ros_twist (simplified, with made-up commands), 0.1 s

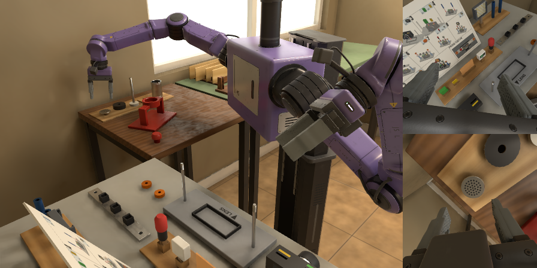R 580 -500 102, 11 0 -99, -99 9 -11, 69. L 259 489 295, 79 -11 -60, -36 -87 -32, 94. Base. Camera 541 941 577, -24 -86 -44, -96 29 -4

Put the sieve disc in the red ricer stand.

right_twist: {linear: {x: 0.002, y: -0.028, z: -0.087}, angular: {x: -0.05, y: 0.25, z: 0.14}}
right_gripper: {position: 0.069}
left_twist: {linear: {x: 0.000, y: 0.000, z: 0.000}, angular: {x: 0.00, y: 0.00, z: 0.00}}
left_gripper: {position: 0.094}
cmd_vel: {linear: {x: 0.000, y: 0.000}, angular: {z: 0.00}}
